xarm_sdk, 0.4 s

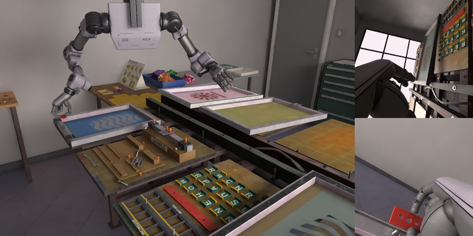R 146 -451 103, 5 1 -100, 21 -98 0, 13, tips 15 26 109, 22 63 110, 5 44 64, -12 42 58, -28 39 52. L 427 413 282, 42 53 -74, -90 36 -26, 96, tips 15 12 123, 26 -105 124, 5 -106 125, -16 -106 122, -40 -102 103. Base. Camera 1728 -179 668, -90 23 -36, 25 97 0
right.set_servo_cartesian([146.1, -450.5, 103.2, -179.8, -2.9, 12.0])
right.set_gripper_position(111)
right.move_thumb(15.1, 26.3, 108.6)
right.move_index(22.4, 63.2, 109.6)
right.move_middle(5.0, 44.5, 64.3)
right.move_ring(-11.6, 41.8, 57.5)
right.move_little(-27.5, 39.2, 51.8)
left.set_servo_cartesian([426.9, 413.2, 281.8, -160.9, 38.6, -99.7])
left.set_gripper_position(850)
left.move_thumb(15.0, 12.0, 123.1)
left.move_index(25.9, -105.4, 124.4)
left.move_middle(5.0, -106.2, 125.3)
left.move_ring(-16.1, -106.3, 121.7)
left.move_little(-39.7, -102.0, 103.2)
base.move(0.0, 0.0, 0.0)

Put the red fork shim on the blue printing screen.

right.set_servo_cartesian([130.0, -456.9, 91.4, -179.8, -2.9, 10.0])
right.set_gripper_position(0)
right.move_thumb(15.7, 31.2, 107.1)
right.move_index(22.4, 58.6, 107.5)
right.move_middle(5.0, 44.6, 64.4)
right.move_ring(-11.5, 41.8, 57.4)
right.move_little(-27.3, 39.3, 51.8)
left.set_servo_cartesian([426.9, 413.3, 282.0, -160.8, 38.8, -99.7])
base.move(0.1, 0.1, 0.0)
